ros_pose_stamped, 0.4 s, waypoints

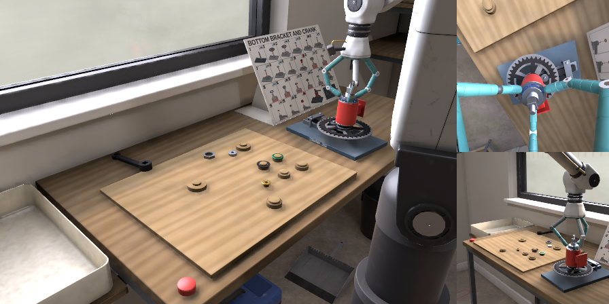R 158 -696 118, 0 0 -100, 21 -98 0, 46, tips 0 -30 167, 26 14 167, -25 15 168. Base. Camera 72 459 532, 33 -82 -46, -93 -38 0
pose: {position: {x: 0.1583, y: -0.6962, z: 0.1179}, orientation: {x: -0.994, y: -0.106, z: -0.002, w: 0.000}}
gripper: {position: 0.0462}
thumb: {thumb_x: 0.0000, thumb_y: -0.0298, thumb_z: 0.1672}
index: {index_x: 0.0258, index_y: 0.0143, index_z: 0.1671}
middle: {middle_x: -0.0252, middle_y: 0.0150, middle_z: 0.1677}
base: {forward: 0.0000, left: 0.0000, turn_left: 0.000}

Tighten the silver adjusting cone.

pose: {position: {x: 0.1576, y: -0.6964, z: 0.1180}, orientation: {x: -0.934, y: -0.358, z: -0.002, w: 0.001}}
gripper: {position: 0.0465}
thumb: {thumb_x: 0.0000, thumb_y: -0.0290, thumb_z: 0.1667}
index: {index_x: 0.0260, index_y: 0.0145, index_z: 0.1672}
middle: {middle_x: -0.0254, middle_y: 0.0150, middle_z: 0.1678}
base: {forward: -0.0005, left: -0.0001, turn_left: 0.000}
